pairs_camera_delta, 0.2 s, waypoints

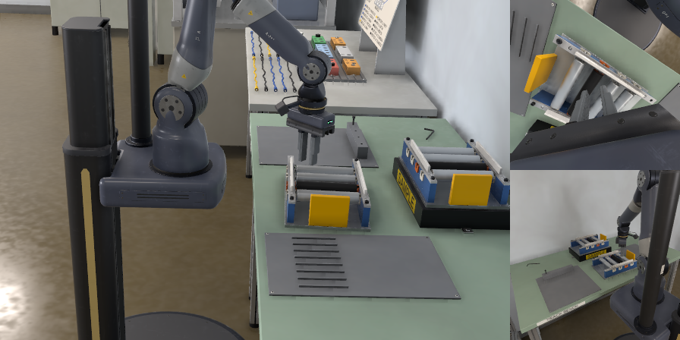R 128 -30 1667, -4 92 39, -73 -30 62, 22. Base. Camera 756, 4 -92 -40

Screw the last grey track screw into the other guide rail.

position x=+36 y=-38 z=+91 rotation rx=+1.9 ry=-33.6 rz=-14.7
